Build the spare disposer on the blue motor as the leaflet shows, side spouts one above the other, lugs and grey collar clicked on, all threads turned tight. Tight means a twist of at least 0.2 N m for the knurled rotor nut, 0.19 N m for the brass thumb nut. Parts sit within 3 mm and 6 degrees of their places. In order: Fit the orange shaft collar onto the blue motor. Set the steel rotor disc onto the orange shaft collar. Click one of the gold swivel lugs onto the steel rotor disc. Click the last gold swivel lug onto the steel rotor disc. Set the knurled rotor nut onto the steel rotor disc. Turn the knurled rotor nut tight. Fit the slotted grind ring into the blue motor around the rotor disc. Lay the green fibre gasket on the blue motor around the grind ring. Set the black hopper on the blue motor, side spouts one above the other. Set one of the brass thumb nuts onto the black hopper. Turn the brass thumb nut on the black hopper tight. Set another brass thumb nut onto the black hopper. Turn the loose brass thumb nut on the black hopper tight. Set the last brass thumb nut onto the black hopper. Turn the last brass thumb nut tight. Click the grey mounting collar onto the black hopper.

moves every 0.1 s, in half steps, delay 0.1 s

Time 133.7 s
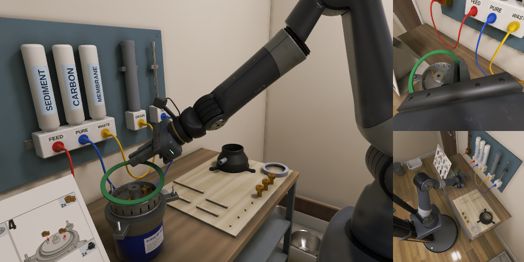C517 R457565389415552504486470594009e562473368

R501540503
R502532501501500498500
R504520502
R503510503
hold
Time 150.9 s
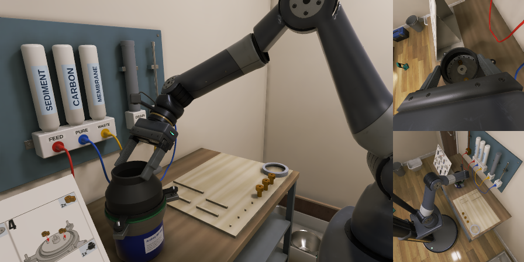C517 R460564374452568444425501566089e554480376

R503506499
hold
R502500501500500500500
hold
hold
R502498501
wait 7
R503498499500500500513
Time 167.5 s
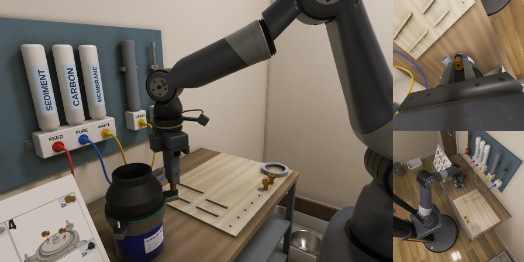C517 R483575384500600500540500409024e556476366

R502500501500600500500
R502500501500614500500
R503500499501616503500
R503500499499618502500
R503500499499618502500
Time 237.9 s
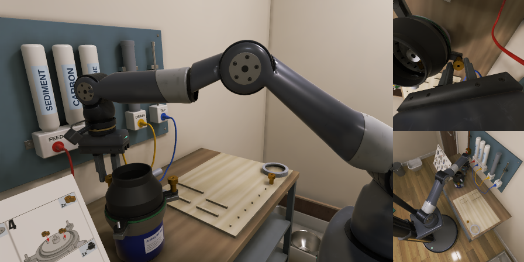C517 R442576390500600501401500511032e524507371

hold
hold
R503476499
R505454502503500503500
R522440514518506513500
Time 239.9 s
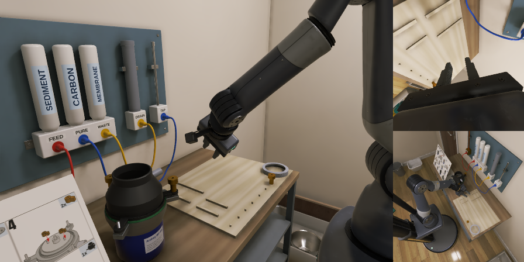C517 R517574426491574567442442557033e575468365

R624538546472542503500
R623540543468542503500
R620542540461542504500
R615544537454540505500
R606546533448536509500
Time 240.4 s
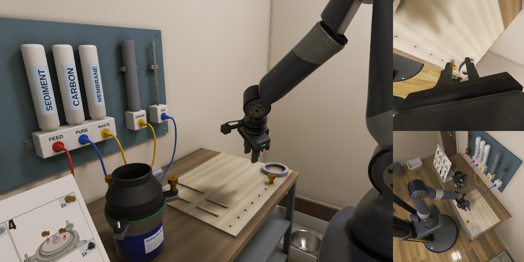C517 R550586438508592538473466590033e582468374

R594546525448528513500
R572544520453518516500
R549540514465510515500
R532538508479506508500
R518532504
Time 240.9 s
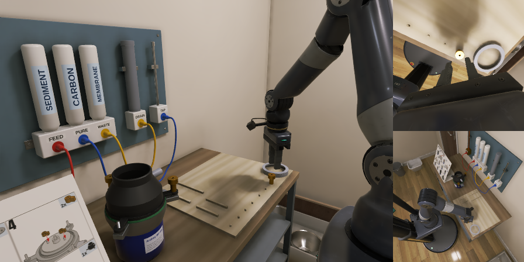C517 R567597443500600500491500600033e586473392

R508520502
R504512500
hold
hold
hold
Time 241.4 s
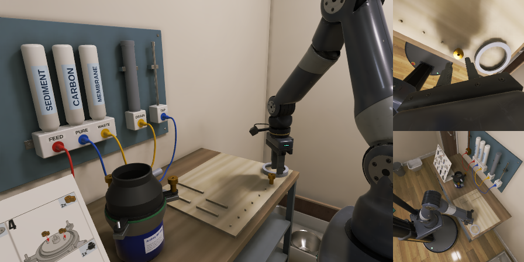C517 R568601443500600500491500600033e585475395

hold
R498500499
hold
R498500499
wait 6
R490512502
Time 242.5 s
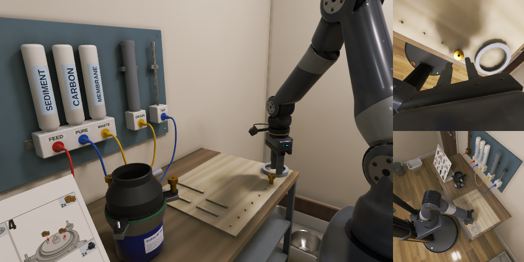C517 R568601443500600500491500600033e585475395

R482524505499498502500
R483526503
R491522500
R496516498
R500508500
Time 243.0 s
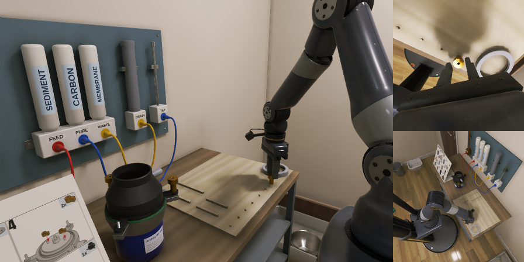C517 R565607443500600500490500600033e582478400

hold
hold
hold
R500500500500500500467
hold
hold
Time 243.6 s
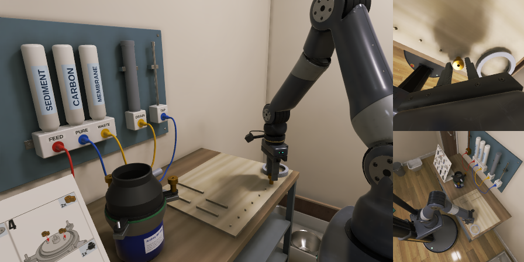C517 R565607444499600500490500600025e582478400

hold
hold
hold
R501480498498500499500
R502456496496500498500
R501434498
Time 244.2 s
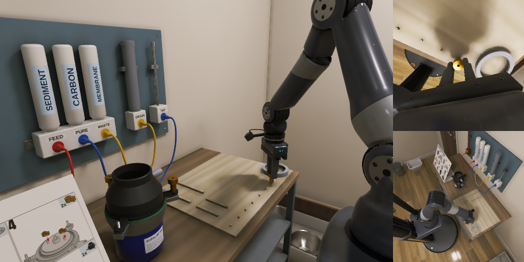C517 R565603443500600498490502599024e583476397

R500422500500500500500
R502412501502500501500
R502412501504500502500
R500422500504500502500
R501438498
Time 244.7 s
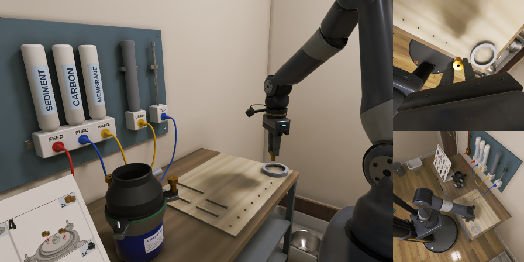C517 R565581443499600500490499599024e589469382

R501454498
R501468498498500499500
R500484500
hold
R502500501
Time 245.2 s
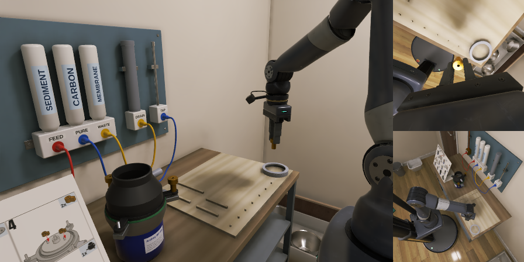C517 R565574443499600500490500599024e591468378

hold
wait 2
B500502500
B500510500
B500520500
B500531500
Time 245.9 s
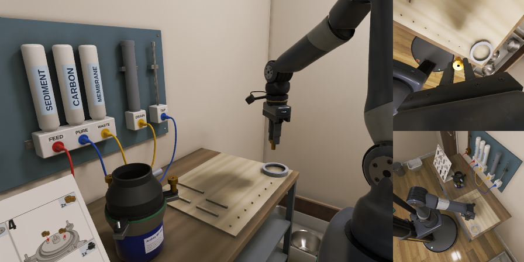C517 R562574441499600500490500599024e588468375

B500541500
B500549500
B500555500
B500560501
B500564501
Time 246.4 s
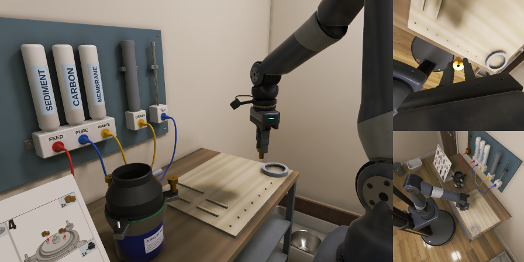C517 R545574419499600500490500599024e570468354

R499498497 B499566500
B499567500
B500565500
B500561500
B500555500
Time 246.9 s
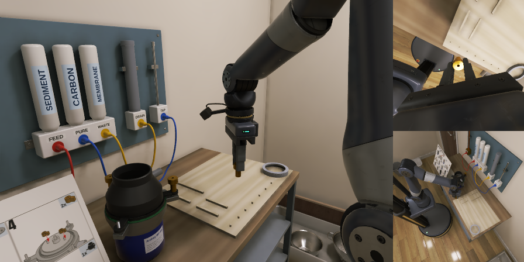C517 R522573391500600500490500599024e548468326

B500549501
B500542501
B500533500
B500522500
B500511500
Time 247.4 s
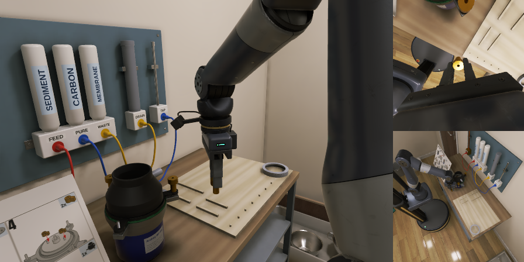C517 R508573374500600500489500599024e535468310

hold
hold
hold
hold
R497482497500496500500
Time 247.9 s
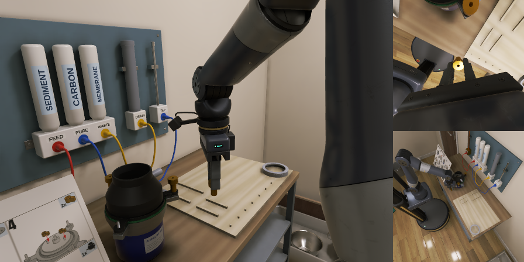C517 R508573374499600500490500599024e534468309

R489462495500490500500
R470450488501476503500
R452446480501460503500
R434452472502446501500
R418464467502438501500
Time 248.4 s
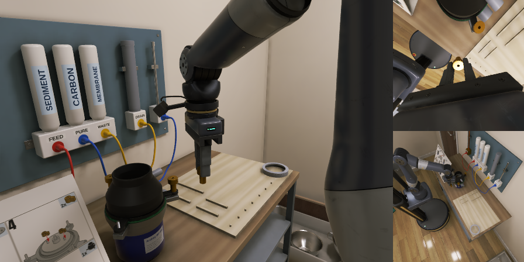C517 R500562371498600500467499594024e535466304

R416480464498434499500
R417492464499434497500
R415500465501434498500
R412504462501436498500
R415510465500442500500
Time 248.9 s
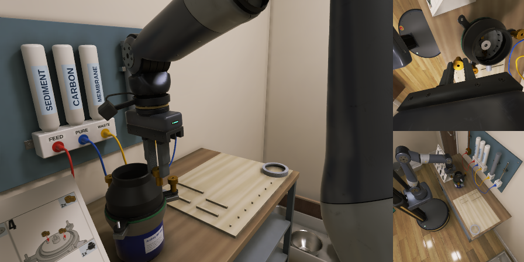C517 R474559360501600501414500551024e527467303

R422514469499450502500
R439522474499464502500
R460526482498478499500
R480528491
R491524496499498502500
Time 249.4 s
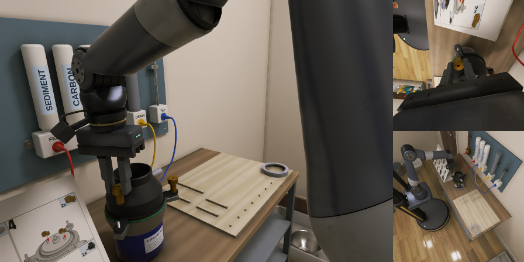C517 R459566354501600500403501524024e518470306

R498516499
R502508501
hold
R503500499
hold
hold
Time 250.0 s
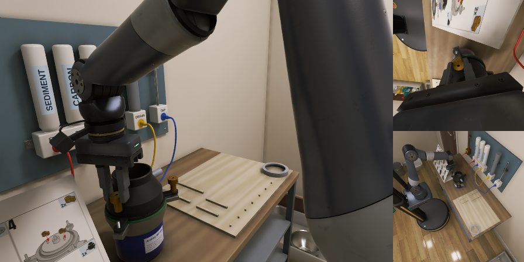C517 R459568354500600500403500524024e517471307

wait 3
R501498498
R501500494
R502502490
R501502489
R501502489
R502504492
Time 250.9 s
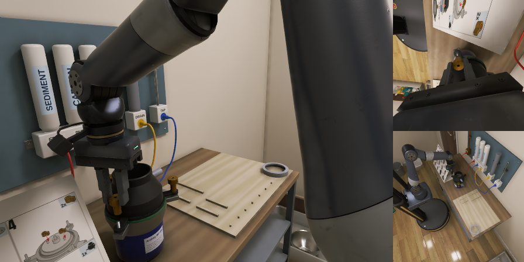C517 R459569352500600500403500524024e517470306

R502506495
R502508496
R501510498
R500510500
R502510501
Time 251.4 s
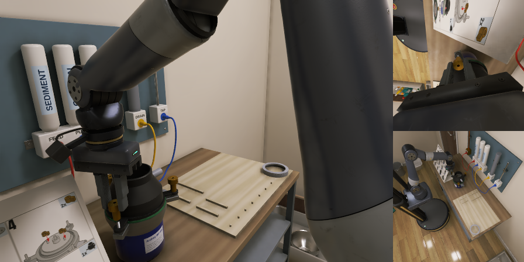C517 R459571351500600500403500524024e517471306

R502510501
R502508501
R503508499
R503510499
R501510498
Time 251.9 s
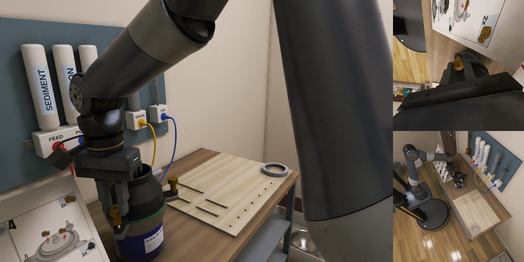C517 R459574351500600500403500524024e516471307

R500506500
R500498500
hold
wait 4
R501498498500548500500
R501498498502598501500
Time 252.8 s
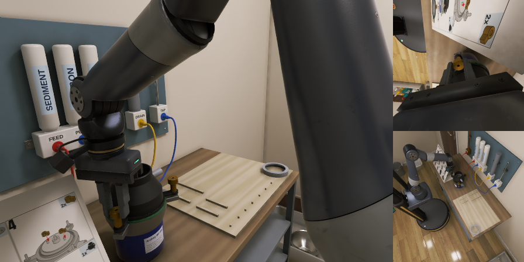C517 R459575351500600500404500529024e515471307

R500498500502616501500
R500500500501618503500
R500500500501618503500
R500500500501620503500
R500500500501616503500
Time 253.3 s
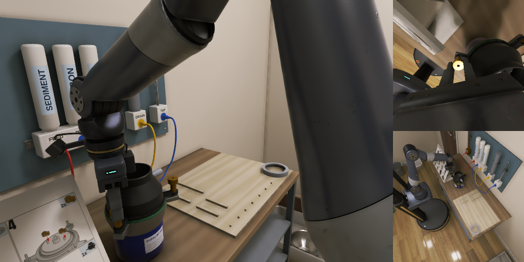C517 R459575351500600500482500598024e515471307

R500500500502608501500
R500500500502568501500
hold
hold
R501500503502500501500
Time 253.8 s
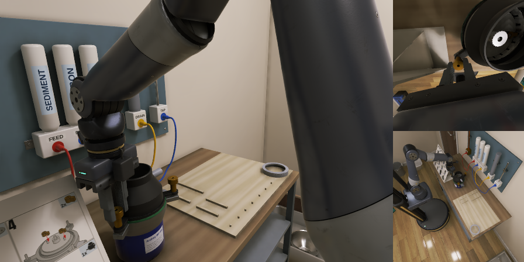C517 R459575351500600500544500590024e515471307

R501500503502492501510
R501500503502450501508
R501500503502406501500
R502500501501386498500
R503498499501384498500
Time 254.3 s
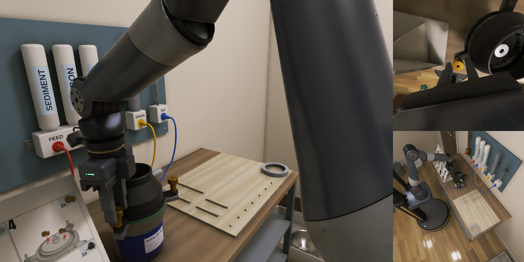C517 R459575351500600500509500600032e516471307

R503500499500382500500
R502500501500382500500
R502498501499384497500
R501498498499392497500
R500500500500432500500
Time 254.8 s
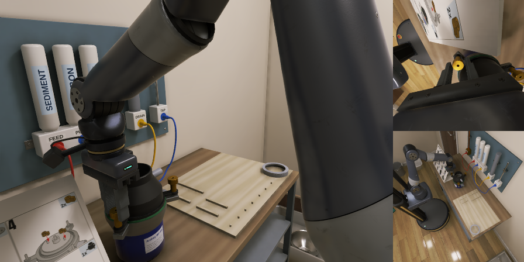C517 R459575351500600500415500552032e515471307

R502500501
hold
R503498499500500500500
hold
R502500501500508500486
R502500501500550500500
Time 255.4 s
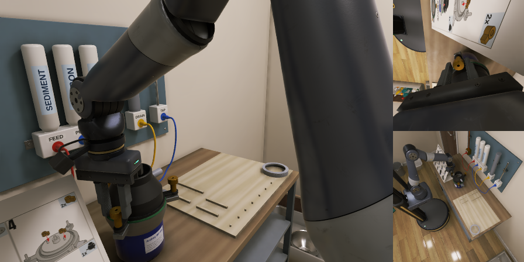C517 R459575351500600500403500525032e515471307

R500498500499594502500
R501498498499612502500
R500498500502616501500
R500498500502618501493
R500498500501612503504
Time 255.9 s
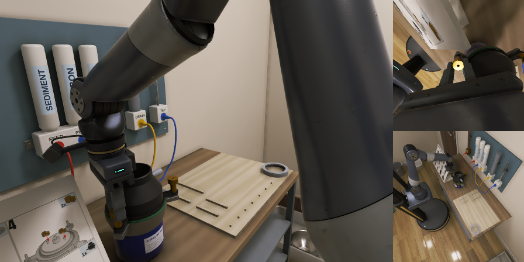C517 R459575351501600500460500592024e515472308

R500498500501584503500
R499498502501556503500
R499498502502542501500
R499498502502540501500
R499498502501538503500
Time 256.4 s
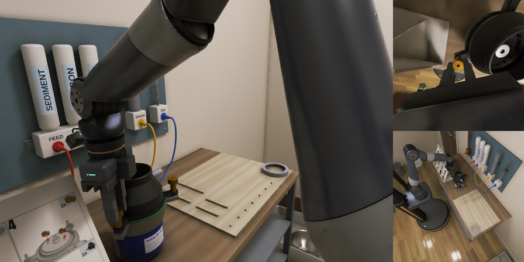C517 R459575351501600500524500597024e515472308

R499498502502536501500
R499498502502522501500
hold
hold
R498498504502450501510
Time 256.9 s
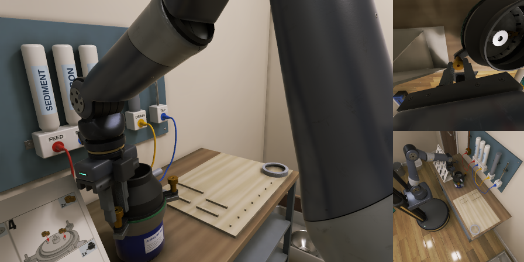C517 R459575351501600500544500590024e515471307

R500498504502400501508
R501498503500384500500
R502500501500382500500
R503500499500382500500
R503498499501382498500
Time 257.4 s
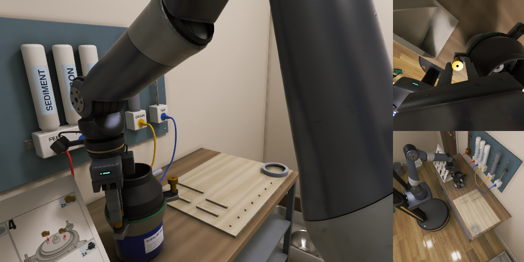C517 R459575352500600500455500589032e515471307

R502498501501384498500
R500498500500390500500
R502500501500432500500
R503500499500476500500
hold
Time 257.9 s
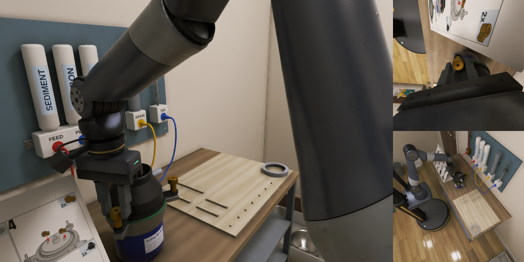C517 R459575352500600501403499524032e516471307

hold
R502498501500550500486
R502498501500598500500
R501498498500616500500
R500500500499616502500
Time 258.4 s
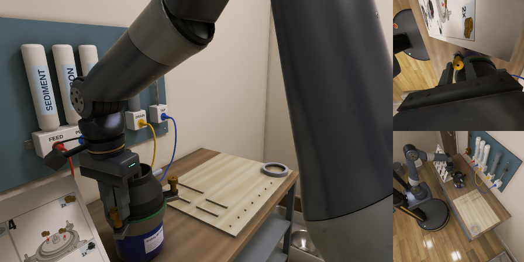C517 R459575352501600501424500565024e515471307

R500500500501618503500
R500500500502618501493
R497498501502618501504
R499498502501610503500
R498498504501566503500
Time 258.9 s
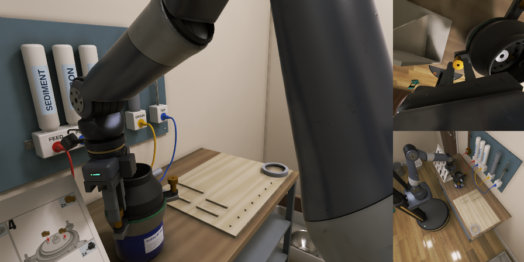C517 R459575351501600500525500597024e515471307

R498498504502524501500
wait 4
R502500501500500500500
hold
hold
hold
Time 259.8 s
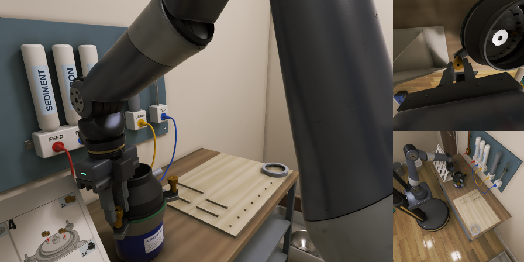C517 R459575351501600499544500590024e515471308

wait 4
R499498502502450501510
R498498504502400501508
R501500503500384500500
R502500501500384500500
R502498501500384500500
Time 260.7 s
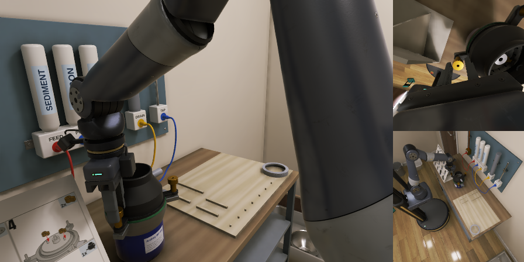C517 R459575351500600500475500597032e516471307

R500498500500384500500
R500500500501384498500
R503500499501392498500
R503498499498432499500
R502498501498476499500
